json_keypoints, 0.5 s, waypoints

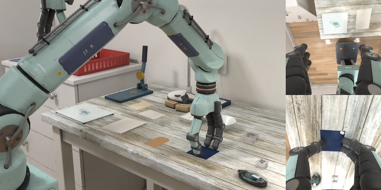R 669 -326 23, 1 0 -100, 100 4 1, 51, tips 0 -39 177, 15 35 178, -15 35 179. L 551 279 312, 0 0 -100, 0 -100 0, 152, tips 0 92 177, 15 -91 178, -15 -91 178. Camera -270 -1012 538, 67 68 -29, 71 -71 -3
{"right": {"points": [668.1, -326.9, 142.5, 633.5, -328.0, 22.2, 704.9, -324.8, 22.8], "thumb": [0.0, -38.8, 176.9], "index": [15.2, 35.1, 178.3], "middle": [-15.2, 35.2, 178.5]}, "left": {"points": [550.7, 279.4, 431.9, 550.7, 193.2, 311.9, 550.7, 365.5, 311.9], "thumb": [0.0, 92.0, 176.6], "index": [15.2, -90.6, 178.0], "middle": [-15.2, -90.6, 178.0]}}

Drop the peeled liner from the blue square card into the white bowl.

{"right": {"points": [671.9, -325.3, 151.9, 637.9, -327.3, 31.7, 707.3, -324.1, 32.1], "thumb": [0.0, -37.5, 176.6], "index": [15.2, 34.7, 178.1], "middle": [-15.2, 34.6, 178.3]}, "left": {"points": [550.8, 279.2, 431.9, 550.8, 193.1, 311.9, 550.8, 365.4, 311.9]}}
